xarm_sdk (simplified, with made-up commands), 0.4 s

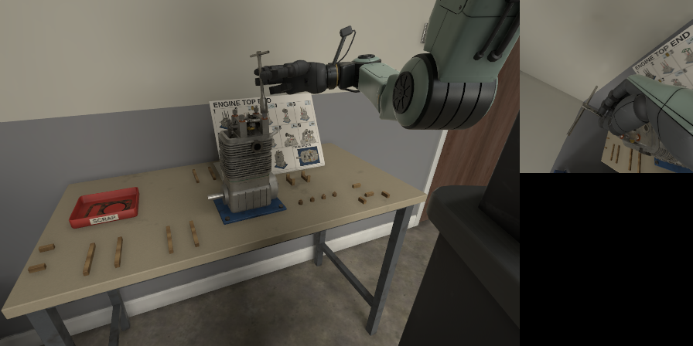R 484 266 1139, -61 79 -2, 78 60 -16, 3, tips 20 46 149, 30 67 150, 7 68 150, -13 52 67. Base. Camera -214 221 1218, 89 7 -45, 8 -100 -1
arm.set_servo_cartesian([483.9, 265.8, 1139.4, -96.7, -81.0, 44.4])
arm.set_gripper_position(20)
arm.move_thumb(20.4, 45.7, 148.6)
arm.move_index(30.5, 67.1, 149.8)
arm.move_middle(7.4, 67.9, 150.3)
arm.move_ring(-13.4, 51.8, 67.2)
base.move(0.0, 0.0, 0.0)

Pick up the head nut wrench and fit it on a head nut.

arm.set_servo_cartesian([475.6, 256.9, 1137.4, -115.9, -86.8, 48.1])
arm.set_gripper_position(0)
arm.move_thumb(20.5, 60.7, 143.6)
arm.move_index(29.7, 60.1, 147.2)
arm.move_middle(6.9, 58.3, 145.9)
arm.move_ring(-13.4, 51.9, 67.2)
base.move(0.0, -0.1, 0.0)
